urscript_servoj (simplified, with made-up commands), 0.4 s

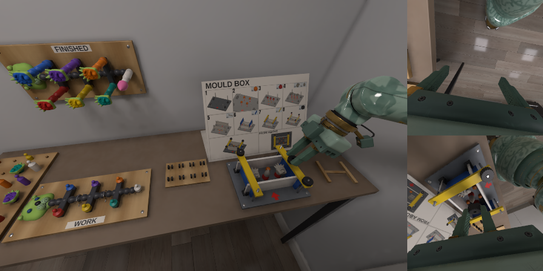R joints 35 93 -25 122 136 -85 -19, 393 -348 135, 7 41 -91, -94 32 8, 25. L joints 5 130 -47 139 89 -28 128, 252 436 35, 1 -1 -100, -99 13 -1, 110. Torso joints 245. Base. Head -14 43. Camera 187 -20 484, 71 -18 -68, -25 -97 0
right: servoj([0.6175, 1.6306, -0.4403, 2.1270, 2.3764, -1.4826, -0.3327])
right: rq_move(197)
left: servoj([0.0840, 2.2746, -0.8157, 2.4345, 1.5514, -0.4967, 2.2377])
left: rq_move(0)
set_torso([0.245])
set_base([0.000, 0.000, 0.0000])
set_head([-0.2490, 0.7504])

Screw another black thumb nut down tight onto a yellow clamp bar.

right: servoj([0.6989, 1.3791, -0.4550, 2.2720, 2.4403, -1.6137, -0.4223])
right: rq_move(255)
left: servoj([0.0791, 2.2668, -0.8133, 2.4310, 1.5436, -0.5002, 2.2455])
set_torso([0.246])
